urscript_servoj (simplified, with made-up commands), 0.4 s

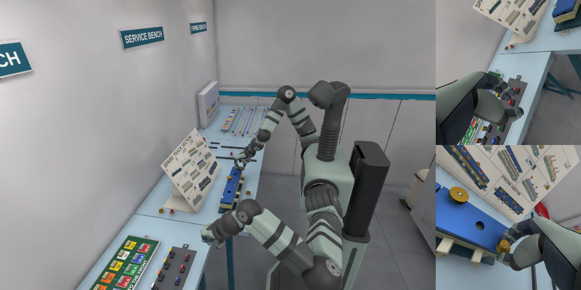R joints 154 13 28 135 44 8 28, 441 -196 83, -1 -1 -100, 93 -37 0, 16, tips 7 24 104, 20 52 105, 4 54 105, -9 36 47. L joints 146 84 63 111 78 -14 -83, 428 374 151, 0 0 -100, -90 43 0, 24, tips 13 -21 104, 19 -57 105, 5 -57 105, -8 -34 55. Torso joints 671. Base. Camera 233 893 842, 26 -84 -48, -96 -26 -6
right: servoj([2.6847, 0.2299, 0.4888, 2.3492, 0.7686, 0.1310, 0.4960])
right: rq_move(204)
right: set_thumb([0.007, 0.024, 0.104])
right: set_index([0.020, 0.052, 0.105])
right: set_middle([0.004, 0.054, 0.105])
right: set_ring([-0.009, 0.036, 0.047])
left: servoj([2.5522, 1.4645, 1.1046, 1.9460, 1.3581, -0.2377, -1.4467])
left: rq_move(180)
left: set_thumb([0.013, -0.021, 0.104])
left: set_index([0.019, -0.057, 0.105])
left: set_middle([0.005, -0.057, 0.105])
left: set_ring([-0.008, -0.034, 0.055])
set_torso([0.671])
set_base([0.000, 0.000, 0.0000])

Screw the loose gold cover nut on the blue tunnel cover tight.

right: servoj([2.6673, 0.1443, 0.5203, 2.3104, 0.8307, 0.0363, 0.7164])
right: rq_move(251)
right: set_thumb([0.019, 0.050, 0.093])
right: set_index([0.018, 0.040, 0.100])
right: set_middle([0.004, 0.042, 0.100])
right: set_ring([-0.009, 0.037, 0.047])
left: servoj([2.5519, 1.4648, 1.1044, 1.9458, 1.3572, -0.2381, -1.4469])
left: rq_move(179)
left: set_middle([0.005, -0.057, 0.104])
set_base([0.000, 0.000, 0.0002])
